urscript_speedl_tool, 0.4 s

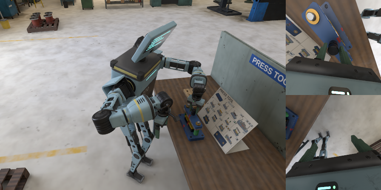R 105 773 711, 1 100 0, -46 1 -89, 110. L 377 913 1019, 1 100 0, -79 1 62, 38. Base. Camera 1087, 0 60 80, 100 0 0

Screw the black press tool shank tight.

speedl(in_tool([0.000, 0.000, 0.000, 0.00, 0.00, 0.00]), a=5) # right
rq_move(0) # right
speedl(in_tool([0.000, -0.001, 0.001, 0.00, -0.01, -2.05]), a=5) # left
rq_move(166) # left
set_base([0.000, 0.000, 0.000])
